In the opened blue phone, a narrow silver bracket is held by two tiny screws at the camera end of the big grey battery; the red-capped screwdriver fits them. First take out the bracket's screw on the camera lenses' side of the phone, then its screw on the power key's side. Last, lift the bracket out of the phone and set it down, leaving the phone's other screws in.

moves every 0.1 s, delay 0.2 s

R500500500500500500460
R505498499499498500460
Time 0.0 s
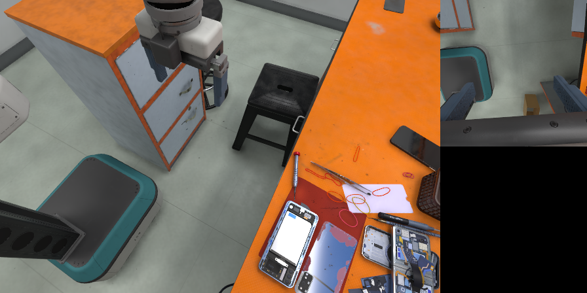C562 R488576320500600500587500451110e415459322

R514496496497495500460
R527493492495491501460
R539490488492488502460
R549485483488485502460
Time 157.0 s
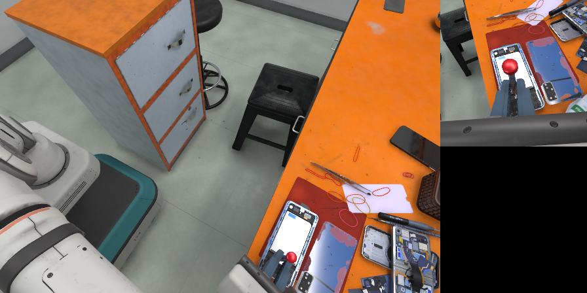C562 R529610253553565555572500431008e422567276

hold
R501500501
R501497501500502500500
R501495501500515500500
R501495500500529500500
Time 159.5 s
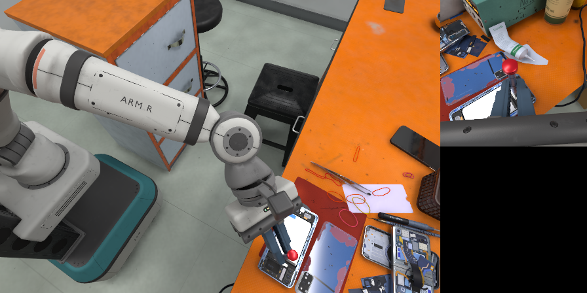C562 R529608252532565432410500457008e420550311

R499502501500521500500
R499502501
hold
hold
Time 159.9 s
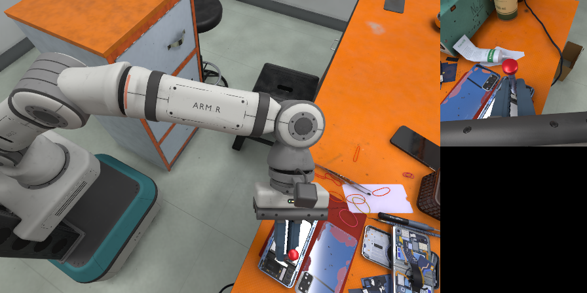C562 R529610253496565424400500505008e439570311

hold
hold
hold
R500503500
R500505499500499500500
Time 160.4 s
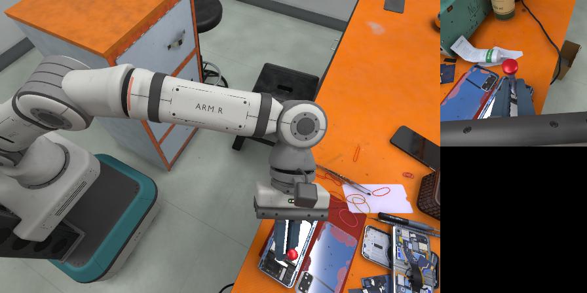C562 R528610253496565424400500505008e438569311

R500504499500495500500
R499503500500490500500
R499503500501487500500
R499503500501486501500
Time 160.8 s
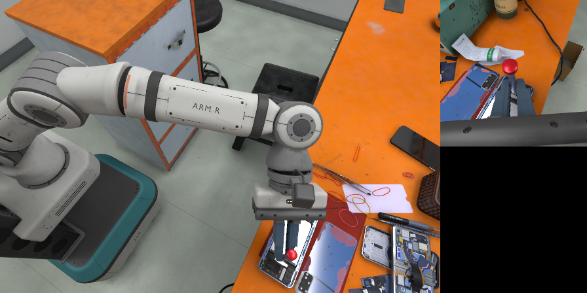C562 R529610253500565424400500500008e437568311

R500503500501486501500
R500503500500485501500
R500503500501484501500
R500502500501484501500
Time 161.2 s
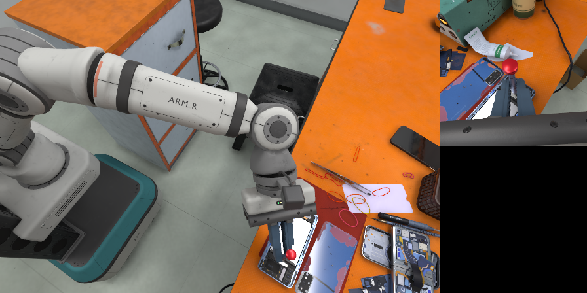C562 R528610253517564426402501478008e428556312

R500502500501483501500
R500502500500482501500
R499502500500480501500
R500502500500480501500
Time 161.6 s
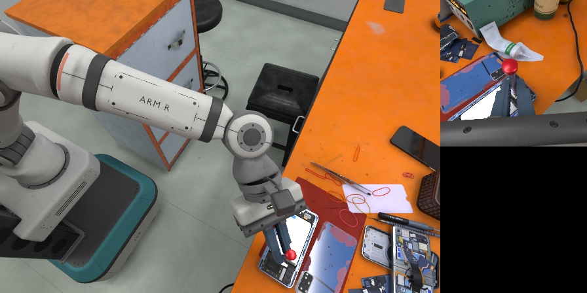C562 R528610252534565432411501455008e420549311

R500502499501480501500
R500502500501480501500
R500502500500482501500
R500502500500484501500
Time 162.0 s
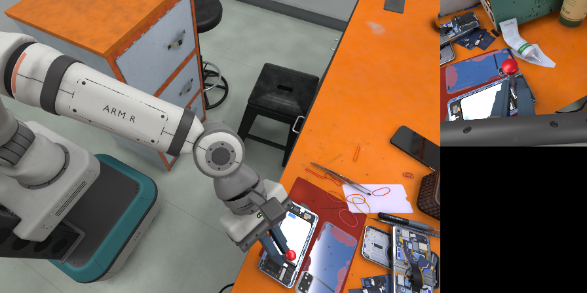C562 R529610252550565443424500434008e414545309

R500502500500485500500
R500502500500487500500
R500502500500488501500
R501502500500489501500
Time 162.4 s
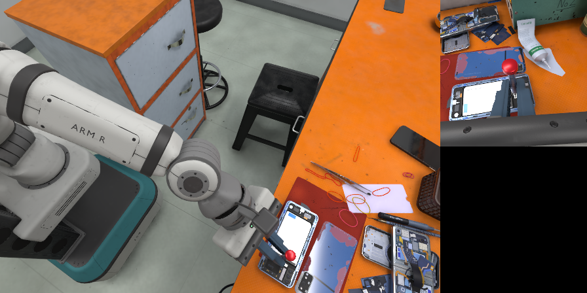C562 R528610252562564456441501419008e409542307

R500502499500490501500
R500502500500490501500
R500502500500490501500
R500502500500490501500
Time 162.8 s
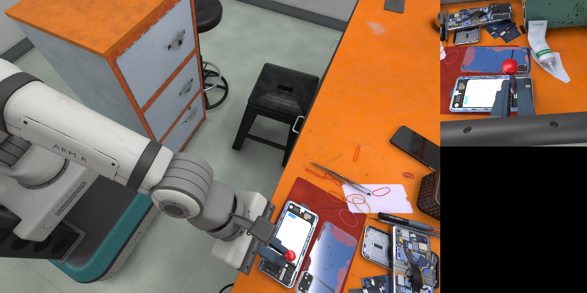C562 R529610252568565465454500411008e407541305

R501502500500490501500
R500502499500490501500
R500503499500490500500
R500503500500489500500
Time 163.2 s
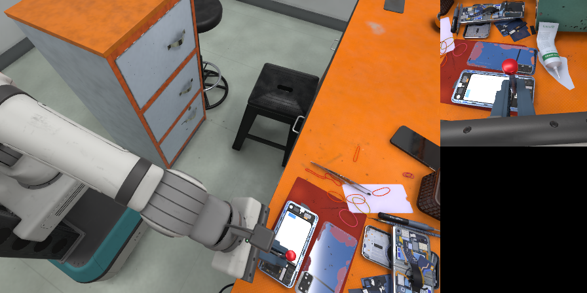C562 R529610252572565477469501405008e406541302

R501503500500489501500
R501503500499488501500
R501503500499486501500
R501503499500485501500
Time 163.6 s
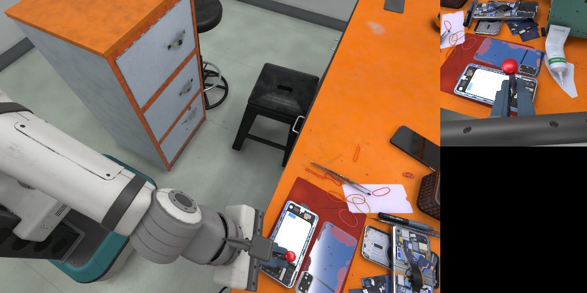C562 R529610252575565489485500401008e405542299

R501502499500483501500
R500503499500481500500
R500503500500480500500
R501503500500480500500
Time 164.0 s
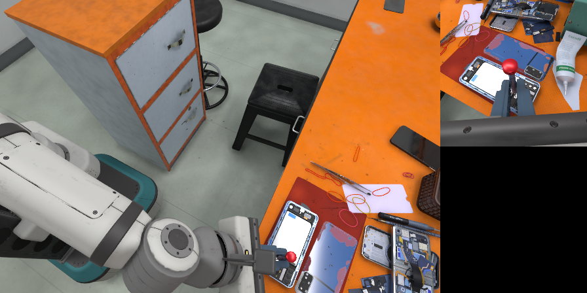C562 R529610252576565504505500400008e407544295

R501503500499480501500
R501503500500481501500
R501503500500482500500
R501503500500483500500
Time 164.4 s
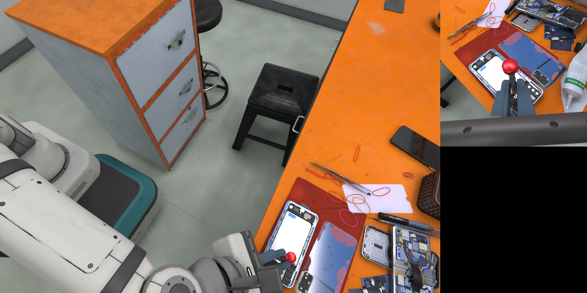C562 R529610252572565525533500405008e410549289

R501503501499483500500
R501503501499484501500
R501503501500485500500
R501503500500486500500
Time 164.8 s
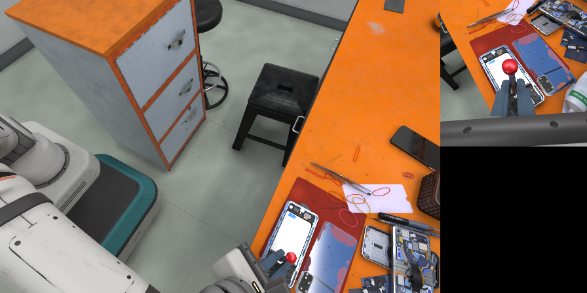C562 R529610252563565543557500418008e417558281

R501503501500487500500
R501503501500488500500
R501502501500492500500
hold
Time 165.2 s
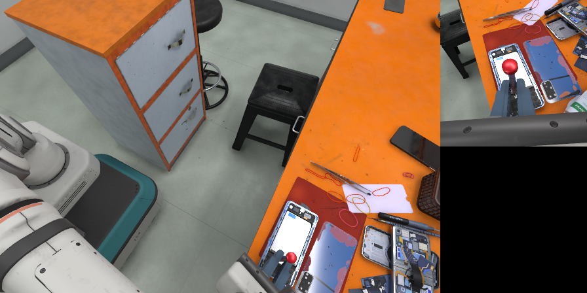C562 R529610252555565553570500428008e421565277

hold
R501500501
R501497501500502500500
R502495501500515500500
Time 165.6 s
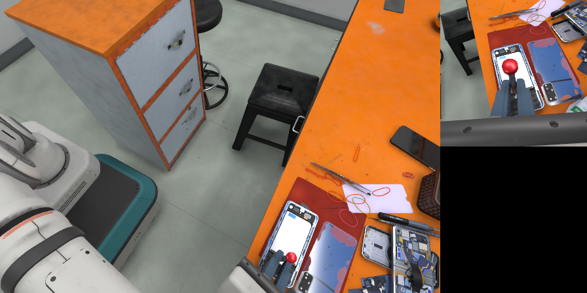C562 R529610252552565556573500432008e423569275

R501495500500529500500
R499495501499539500500
R498498499499545500500
R498498500499542500500
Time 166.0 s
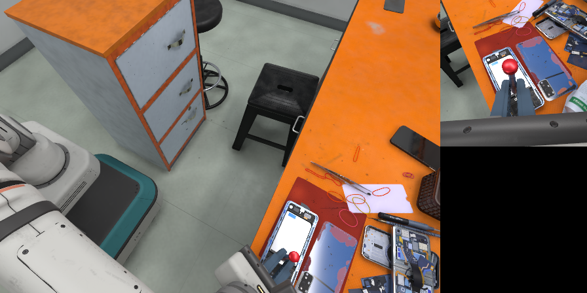C562 R529608252568565535545501411008e414554284

R499498500499535500500
R500499499499530500500
R499499500500528500500
R500499500500524500500
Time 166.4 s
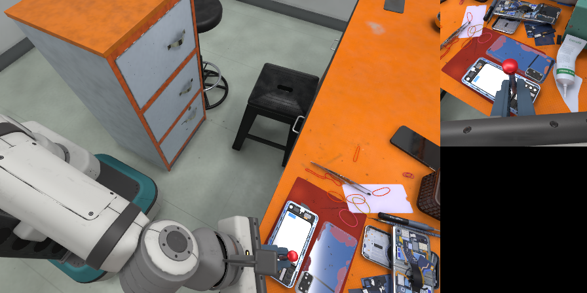C562 R529608252576565499498500400008e406544295

R501499500500520500500
R501499500500518500500
R500500500500517500500
R500500500500517500500
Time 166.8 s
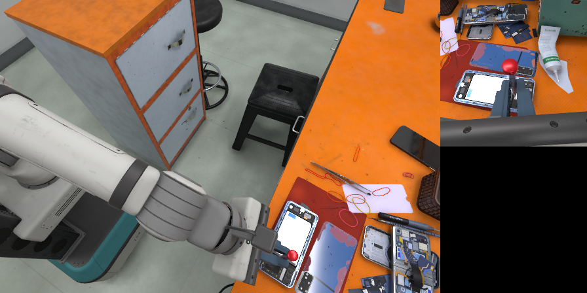C562 R529608252571565474466500406008e405541302

R500500500500519500500
R500500499500523500500
R500501499500527499500
R500500499499529499500
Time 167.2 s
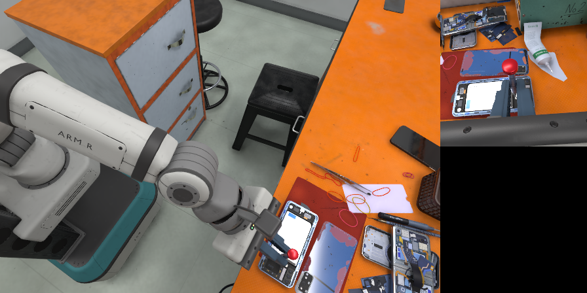C562 R529608253562566457443500418008e407541306

R500500499499533499500
R500501498500541500500
R500502499500544500500
R500504500500542500500
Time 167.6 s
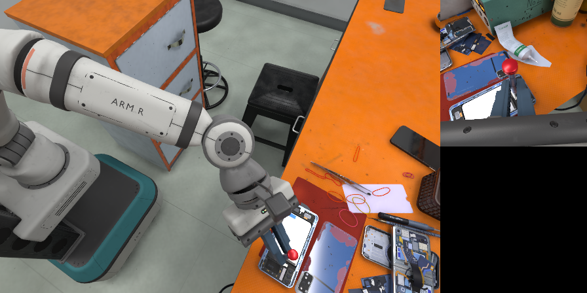C562 R529608252538565434413500450008e416546310

R499503501499535500500
R499503501499521500500
hold
hold
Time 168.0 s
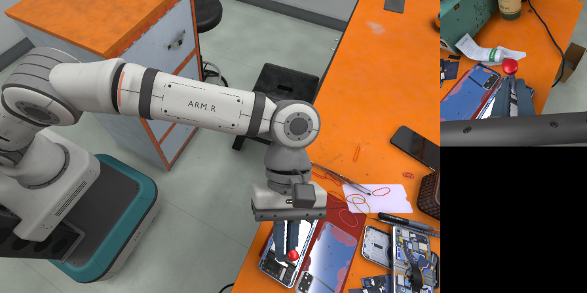C562 R529609253498565424400500503008e436566311

hold
hold
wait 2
R500503500
R500505499501499500500
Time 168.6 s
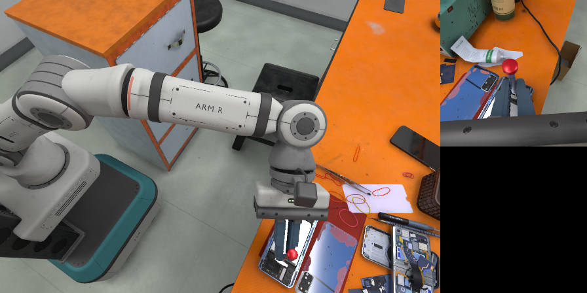C562 R528610253496565424400500505008e438569311

R500504499500495500500
R500503500500490500500
R499503500500487500500
R499503500501486501500
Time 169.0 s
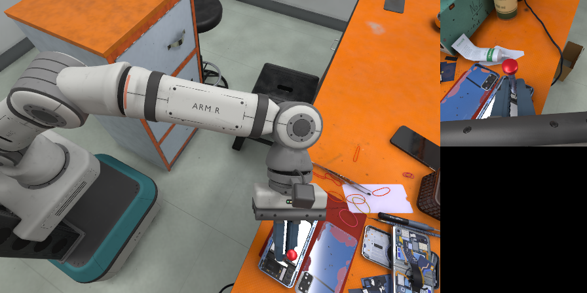C562 R528610253500565424400500500008e437568311

R499503500501486501500
R500503500501485501500
R500503500501484501500
R500503500501484501500
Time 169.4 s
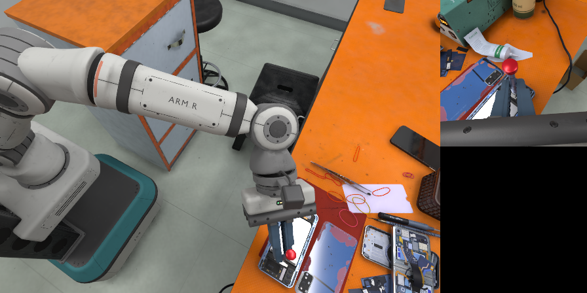C562 R528610253515564425402501481008e430558312

R500502500501483501500
R500502500501482501500
R500502500501481501500
R500502500500480501500
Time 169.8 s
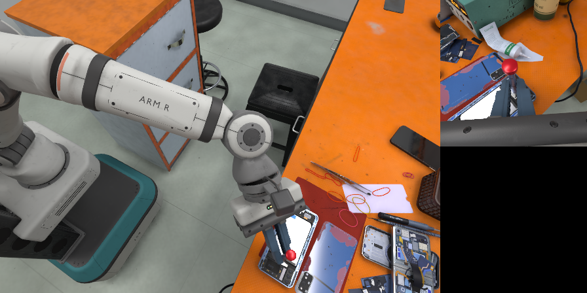C562 R528610252532565431409500458008e422551311

R500502500500480501500
R500502500500480501500
R500502500501481501500
R500502500501483501500
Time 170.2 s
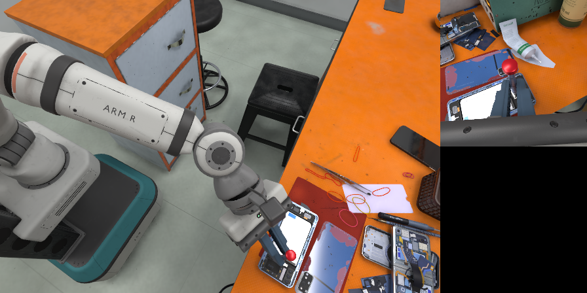C562 R529610252550565442424500435008e414545309

R500502500500486500500
R500502500500487500500
R500502500500488501500
R501502500500489501500
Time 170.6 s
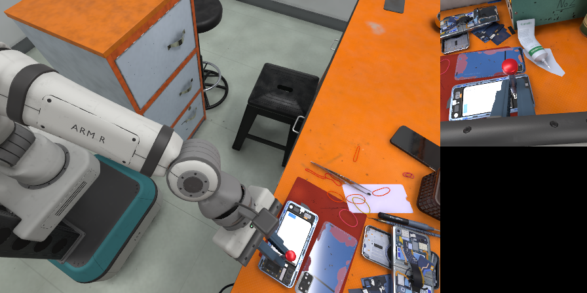C562 R529610252562564455441501419008e409542307

R501502500500490501500
R500502500500490501500
R500502500500490500500
R500502500500490500500
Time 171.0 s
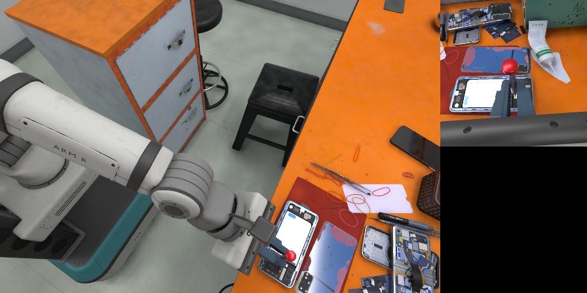C562 R529610252568565467456501410008e406541304

R500502500499490501500
R500503500499490501500
R500503499500490501500
R500503499500489501500
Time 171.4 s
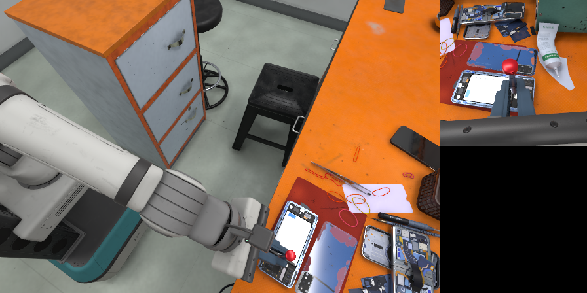C562 R529610252572565475468500405008e406541303

R500503500500489501500
R500503500500488501500
R501503500500486501500
R501503499500485501500
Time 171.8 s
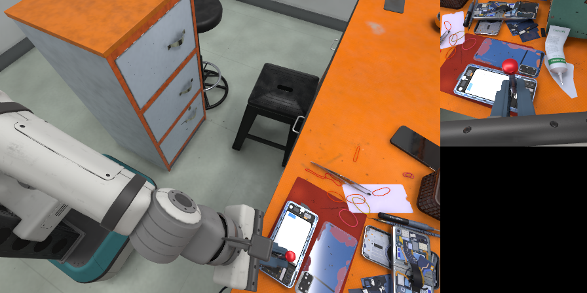C562 R529610252576564488485500401008e405542299

R501502500500483501500
R501503500500481500500
R501503500500480500500
R501503499499480500500
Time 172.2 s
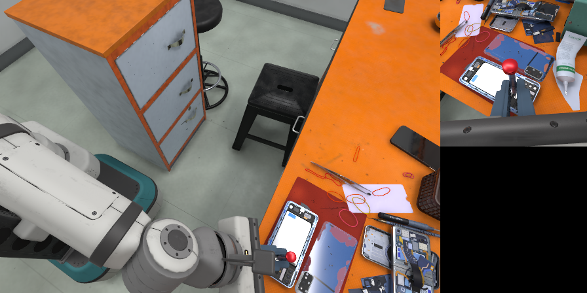C562 R529610252576565504505501400008e407544295

R501503500499480501500
R501503500500481501500
R500503500500482501500
R501503500500483500500
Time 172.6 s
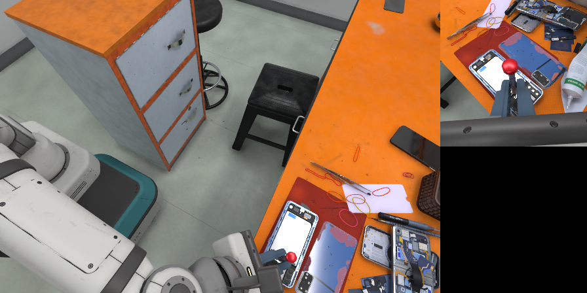C562 R529610252572565525533500405008e410549289

R501503500499484500500
R501503501499484500500
R500503501500485500500
R500503500500486500500
